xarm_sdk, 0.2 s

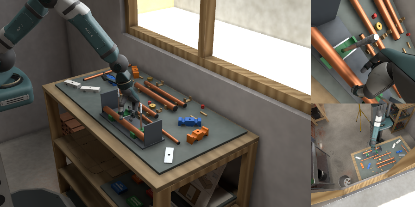R 437 -320 60, -44 -23 -87, 89 6 -46, 24, tips 15 20 124, 15 74 125, 6 44 73. Base. Camera -236 -1500 853, 50 72 -47, 82 -57 -1
arm.set_servo_cartesian([437.2, -319.9, 59.6, -152.1, 10.1, 99.3])
arm.set_gripper_position(211)
arm.move_thumb(14.8, 19.9, 124.3)
arm.move_index(15.3, 73.8, 125.3)
arm.move_middle(5.9, 43.5, 73.0)
base.move(0.0, 0.0, 0.0)

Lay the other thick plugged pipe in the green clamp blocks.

arm.set_servo_cartesian([475.0, -297.9, 77.2, -155.3, 11.7, 99.7])
arm.set_gripper_position(212)
arm.move_thumb(14.9, 18.9, 124.3)
arm.move_index(15.3, 73.7, 125.2)
arm.move_middle(6.0, 43.2, 74.5)
base.move(0.1, 0.0, 0.0)
